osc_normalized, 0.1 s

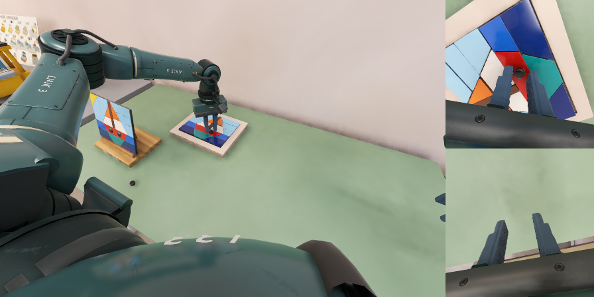R 440 -280 141, 0 0 -100, 100 -4 0, 35. L 527 322 49, 0 0 -100, -73 69 0, 20. Base. Head 29 46. Camera 100 39 461, 61 33 -72, 48 -88 0

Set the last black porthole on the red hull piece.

[0.000, 0.000, 0.000, 0.000, 0.000, 0.000, 0.37, -0.081, 0.019, 0.038, -0.013, 0.009, 0.066, 0.52, 0.000, 0.000, 0.000, 0.000, 0.000]
